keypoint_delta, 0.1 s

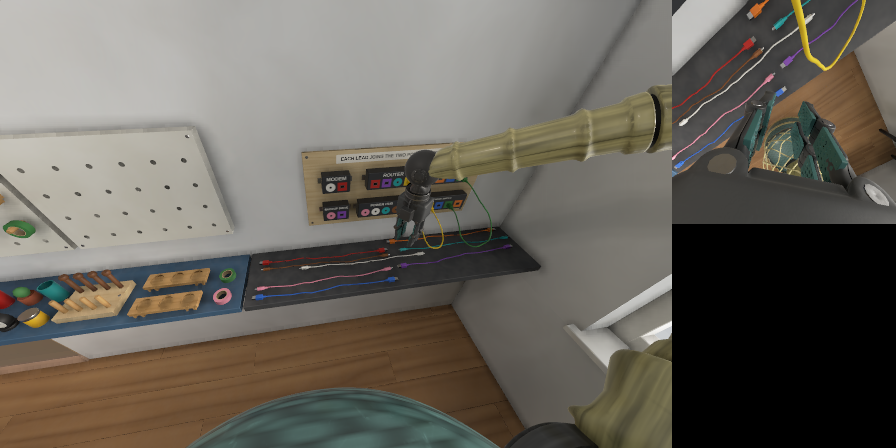R 221 480 511, 4 100 5, 73 0 -69, 33. Base. Camera 1433, 0 65 76, 100 0 0

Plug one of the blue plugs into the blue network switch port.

R489538494506501510500501491 B500500500
